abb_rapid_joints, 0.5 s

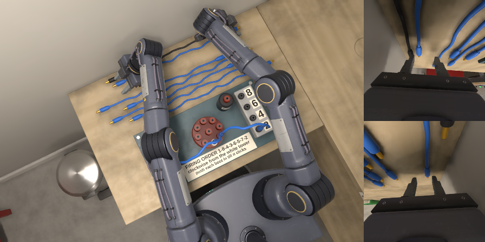R joints -1 73 12 32 -69 88 -73, 687 -303 37, 0 -62 -79, 100 0 0, 40. L joints -14 81 2 23 -57 95 -70, 680 179 37, 0 61 -79, -100 0 0, 52. Torso joints 513. Base. Camera 296 116 1138, 14 -7 -99, -44 -90 0
T_ROB_R: MoveAbsJ [-1.1,73.4,11.7,32.0,-69.2,88.3,-73.3], vmax, fine, tool0;
T_ROB_R: g_MoveTo 39.6;
T_ROB_L: MoveAbsJ [-14.1,81.2,2.0,22.9,-57.2,94.5,-69.9], vmax, fine, tool0;
T_ROB_L: g_MoveTo 51.6;
Set_torso [512.7];
Set_base [0.0,0.0,0.0];

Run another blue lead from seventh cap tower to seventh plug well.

T_ROB_R: MoveAbsJ [-0.6,74.8,11.3,32.3,-69.2,86.8,-72.1], vmax, fine, tool0;
T_ROB_L: MoveAbsJ [-13.7,80.5,1.8,27.5,-57.0,92.0,-66.9], vmax, fine, tool0;
Set_base [-0.2,-0.1,0.0];
